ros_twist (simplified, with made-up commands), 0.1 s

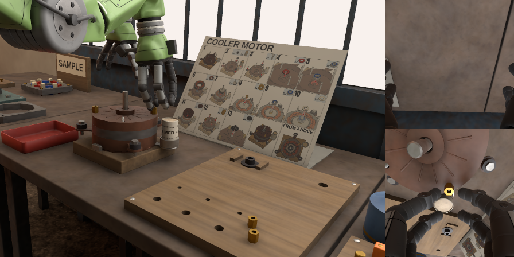R 437 -2 113, 12 -13 -98, 76 66 0, 22, tips 19 -19 147, 18 19 146, -18 19 146, -18 -18 146. L 483 328 125, 0 0 -100, -31 95 0, 126, tips 19 86 139, 18 -86 139, -18 -86 139, -18 87 139. Base. Camera 40 -710 307, 54 78 -30, 83 -55 6

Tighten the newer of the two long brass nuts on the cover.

right_twist: {linear: {x: 0.008, y: 0.028, z: 0.003}, angular: {x: 0.02, y: 0.04, z: 2.05}}
right_gripper: {position: 0.022}
right_thumb: {thumb_x: 0.000, thumb_y: 0.000, thumb_z: 0.000}
right_index: {index_x: 0.000, index_y: 0.000, index_z: 0.000}
right_middle: {middle_x: 0.000, middle_y: 0.000, middle_z: 0.000}
right_ring: {ring_x: 0.000, ring_y: 0.000, ring_z: 0.000}
left_twist: {linear: {x: 0.000, y: 0.000, z: 0.000}, angular: {x: 0.00, y: 0.00, z: 0.00}}
left_gripper: {position: 0.126}
left_thumb: {thumb_x: 0.000, thumb_y: 0.000, thumb_z: 0.000}
left_index: {index_x: 0.000, index_y: 0.000, index_z: 0.000}
left_middle: {middle_x: 0.000, middle_y: 0.000, middle_z: 0.000}
left_ring: {ring_x: 0.000, ring_y: 0.000, ring_z: 0.000}
cmd_vel: {linear: {x: 0.000, y: 0.000}, angular: {z: 0.00}}
